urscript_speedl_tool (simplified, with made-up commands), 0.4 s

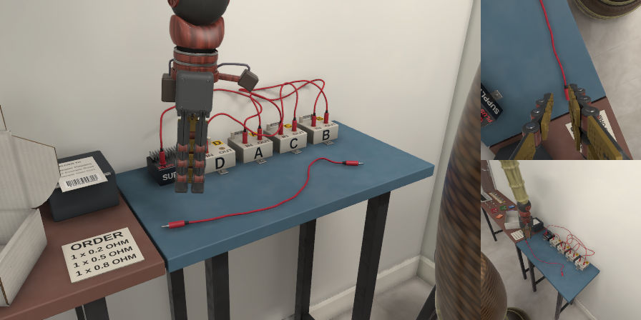R -85 331 620, -10 99 -3, 11 -2 -99, 23. Camera 1179, 0 44 90, 100 1 0

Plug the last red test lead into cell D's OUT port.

speedl(in_tool([-0.025, 0.025, 0.081, 0.02, 0.22, -0.44]), a=5)
rq_move(211)
